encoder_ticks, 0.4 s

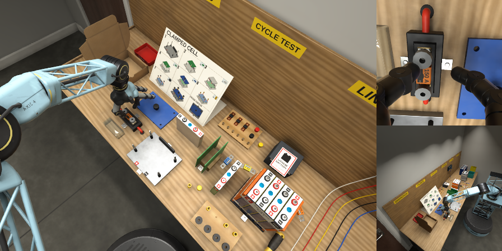R joints 24 55 -35 81 35 56 22, 617 -553 851, 0 1 -100, 0 -100 -1, 43, tips 0 -39 178, 30 125 157, 0 27 178, -30 125 157. Torso joints 469. Base. Camera 75 -357 1712, 29 -35 -89, -71 -70 4
2322,2677,1651,2967,2448,2680,2302,43,0,-39,178,30,125,157,0,27,178,-30,125,157,469,0,0,2048

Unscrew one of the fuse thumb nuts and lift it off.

2343,2699,1651,2914,2443,2705,2310,30,0,-25,175,30,124,157,0,27,178,-30,124,158,468,0,0,2047
